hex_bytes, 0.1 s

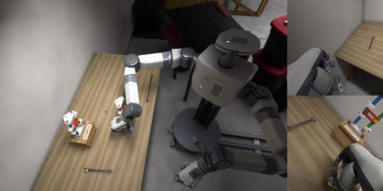R -194 1070 451, -1 100 -6, -99 -2 -15, 4, tips 18 31 106, 19 55 108, 7 44 67, -10 41 60, -22 40 54. L 118 879 174, -28 93 23, 71 4 71, 14, tips 17 -26 107, 17 -68 108, 6 -43 74, -10 -40 66, -22 -39 60. Base. Camera 1157, -3 83 56, 100 4 0

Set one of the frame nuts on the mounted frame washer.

7917E9719815807736FEE800800800800800800800800800800800800800800800800800800800800800DA6800800800800800800800800800800800800800800800800800800
